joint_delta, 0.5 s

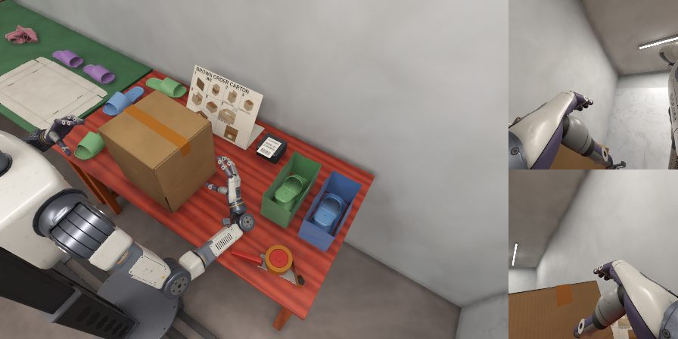R joints 7 20 4 71 143 -76 -62, 510 -214 281, 9 100 3, 64 -8 76, 96, tips 15 -12 123, 21 106 124, 4 107 125, -13 107 121, -28 105 102. L joints -30 17 28 119 146 -78 -42, 281 232 400, -3 -100 3, -64 0 -77, 96, tips 15 12 123, 21 -105 125, 4 -106 125, -12 -106 122, -28 -104 102. Torso joints 852. Base. Camera 37 -674 1200, 50 30 -81, 55 -83 3

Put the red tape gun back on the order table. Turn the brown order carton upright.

R501501500497501498500500t500499500m500500500r500500500l500500501 L500499499502498502500500t500499500i500499500m500500500r500501500l500500500 B500561500
